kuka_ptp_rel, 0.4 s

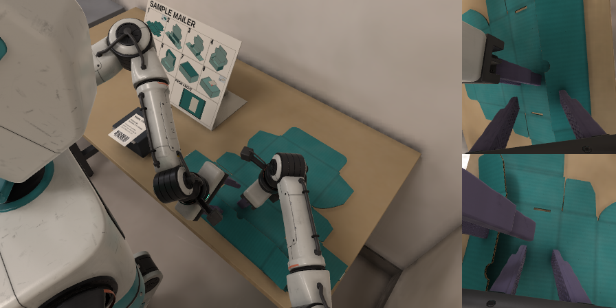R joints 60 29 -66 92 79 -81 -43, 466 -38 19, -4 38 -92, 99 15 2, 44. L joints 103 -1 -114 115 64 -82 40, 403 -18 62, 54 7 -84, -83 -13 -54, 71. Torso joints 310. Base. Camera 144 -365 790, 39 49 -78, 78 -62 0

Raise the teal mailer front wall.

R: PTP_REL {A1 0.06, A2 0.21, A3 0.03, A4 0.81, A5 -0.15, A6 -0.12, A7 0.57}
R: GRIP(46.3)
L: PTP_REL {A1 1.93, A2 1.86, A3 4.00, A4 2.59, A5 4.85, A6 -0.96, A7 -1.69}
L: GRIP(72.2)
